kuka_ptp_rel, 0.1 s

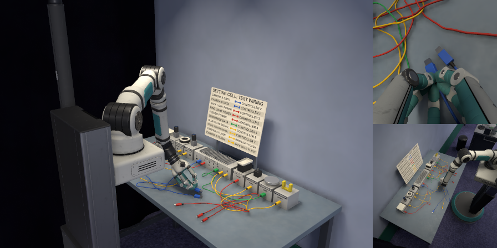R joints -39 71 94 -59 50 -18, 502 142 857, 24 -65 -72, -25 67 -69, 5, tips 0 -9 145, 11 -4 146, 7 8 146, -8 8 146, -11 -4 147. Torso joints 878. Base. Camera -479 -1040 1748, 58 74 -34, 78 -62 0

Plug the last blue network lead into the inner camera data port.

PTP_REL {A1 -0.04, A2 -2.09, A3 1.51, A4 0.44, A5 0.31, A6 -0.63}
GRIP(0.0)
